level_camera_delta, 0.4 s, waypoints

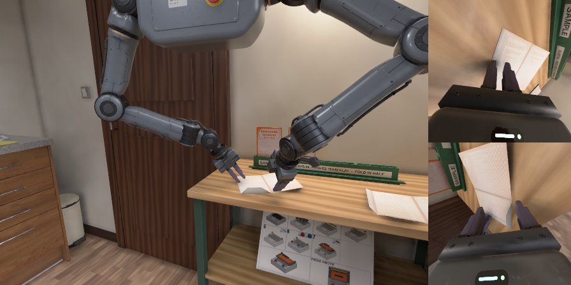R 202 303 797, -9 72 69, 10 70 -71, 66. L 92 343 926, 56 82 13, 79 -58 19, 17. Base. Camera 1164, -1 21 98, 100 3 0

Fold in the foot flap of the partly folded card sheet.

R424512499484487498500 L499508499500500501501 B500500500
